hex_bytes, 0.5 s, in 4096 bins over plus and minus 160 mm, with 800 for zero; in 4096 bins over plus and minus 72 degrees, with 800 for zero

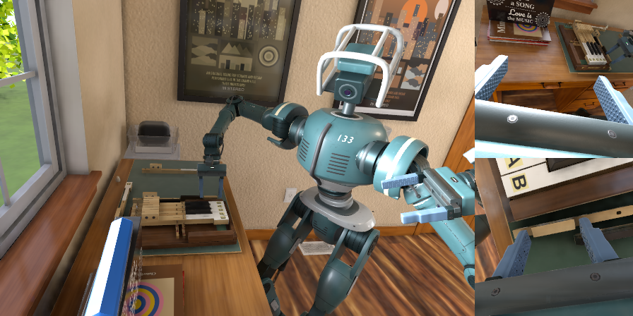R -39 572 971, 7 93 -35, -98 1 -19, 63. L 370 274 519, -90 41 15, 12 -9 99, 110. Base. Camera 631, 4 39 92, 99 -11 0

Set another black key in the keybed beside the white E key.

7D38028718008008006DA800800800800800800000800800800
